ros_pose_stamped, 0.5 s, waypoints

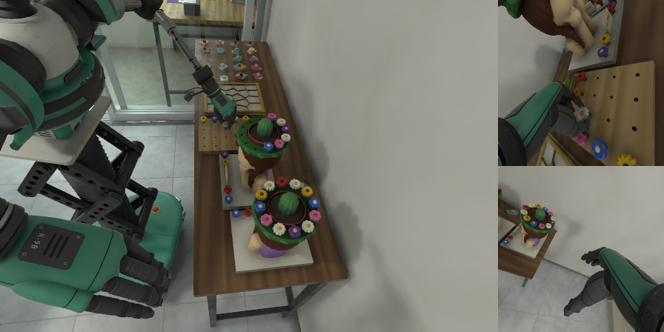R 368 -461 454, 0 0 -100, 100 0 0, 96, tips 15 -12 123, 21 106 124, 4 106 125, -13 107 122, -28 104 102. L 434 280 53, 12 15 -98, -80 60 0, 14, tips 15 -26 124, 15 -66 126, 7 -43 74, -10 -40 66, -21 -39 60. Base. Camera 510 -557 814, 4 63 -77, 99 6 10
right_pose: {position: {x: 0.3677, y: -0.4614, z: 0.4542}, orientation: {x: -0.707, y: -0.707, z: 0.000, w: 0.001}}
right_gripper: {position: 0.0960}
right_thumb: {thumb_x: 0.0150, thumb_y: -0.0120, thumb_z: 0.1231}
right_index: {index_x: 0.0211, index_y: 0.1056, index_z: 0.1242}
right_middle: {middle_x: 0.0040, middle_y: 0.1063, middle_z: 0.1253}
right_ring: {ring_x: -0.0125, ring_y: 0.1067, ring_z: 0.1216}
right_little: {little_x: -0.0282, little_y: 0.1044, little_z: 0.1022}
left_pose: {position: {x: 0.4337, y: 0.2802, z: 0.0531}, orientation: {x: -0.443, y: 0.891, z: 0.043, w: 0.086}}
left_gripper: {position: 0.0136}
left_thumb: {thumb_x: 0.0152, thumb_y: -0.0261, thumb_z: 0.1242}
left_index: {index_x: 0.0151, index_y: -0.0659, index_z: 0.1256}
left_middle: {middle_x: 0.0066, middle_y: -0.0435, middle_z: 0.0744}
left_ring: {ring_x: -0.0098, ring_y: -0.0401, ring_z: 0.0657}
left_little: {little_x: -0.0211, little_y: -0.0389, little_z: 0.0597}
base: {forward: 0.0000, left: 0.0000, turn_left: 0.000}

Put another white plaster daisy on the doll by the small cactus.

right_pose: {position: {x: 0.3674, y: -0.4614, z: 0.4543}, orientation: {x: -0.707, y: -0.707, z: 0.000, w: 0.001}}
left_pose: {position: {x: 0.4390, y: 0.2604, z: 0.1451}, orientation: {x: -0.362, y: 0.927, z: 0.033, w: 0.089}}
left_gripper: {position: 0.0000}
left_thumb: {thumb_x: 0.0162, thumb_y: -0.0402, thumb_z: 0.1201}
left_index: {index_x: 0.0173, index_y: -0.0522, index_z: 0.1213}
left_middle: {middle_x: 0.0067, middle_y: -0.0436, middle_z: 0.0686}
left_ring: {ring_x: -0.0098, ring_y: -0.0401, ring_z: 0.0612}
left_little: {little_x: -0.0201, little_y: -0.0399, little_z: 0.0543}
base: {forward: 0.0000, left: -0.0002, turn_left: 0.000}
